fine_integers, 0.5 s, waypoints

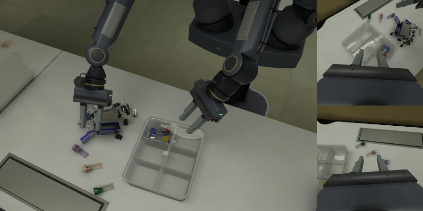R 734 -329 908, 69 16 -70, 23 -97 0, 40. L 628 -42 951, 46 -43 -77, -69 -73 0, 40. Camera 1055 98 1631, -53 -29 -80, -43 90 -4
73359,-32915,90786,-28033,-3240,-11669,4000,62796,-4200,95095,25501,-10180,9147,3990

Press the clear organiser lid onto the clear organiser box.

72683,-33121,91888,-28041,-3257,-11608,4000,62815,-4218,95084,25504,-10179,9147,3990
